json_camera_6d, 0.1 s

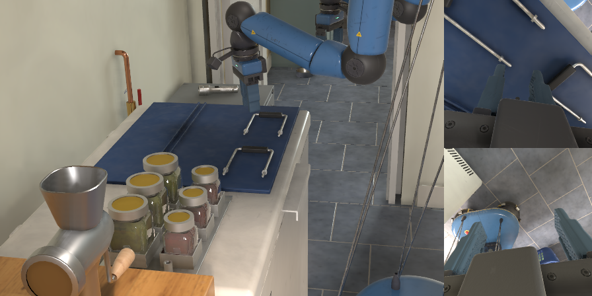R 347 -315 2185, 5 92 40, 62 -34 71, 94. L 74 -112 1707, 13 89 43, 28 38 -88, 35. Base. Camera 677, -5 -92 -40
{"right": {"position": [0.347, -0.315, 2.185], "rotation": [-0.786, -0.210, 0.582, 0.617, -0.339, 0.710], "gripper": 0.094}, "left": {"position": [0.074, -0.112, 1.707], "rotation": [0.951, -0.233, 0.205, 0.283, 0.383, -0.879], "gripper": 0.035}, "base": [0.000, 0.000, 0.000]}

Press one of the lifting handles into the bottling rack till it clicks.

{"right": {"position": [0.347, -0.315, 2.185], "rotation": [-0.786, -0.211, 0.582, 0.617, -0.338, 0.711], "gripper": 0.094}, "left": {"position": [0.092, -0.132, 1.765], "rotation": [0.983, -0.181, 0.003, 0.078, 0.406, -0.910], "gripper": 0.035}, "base": [0.000, 0.000, 0.000]}
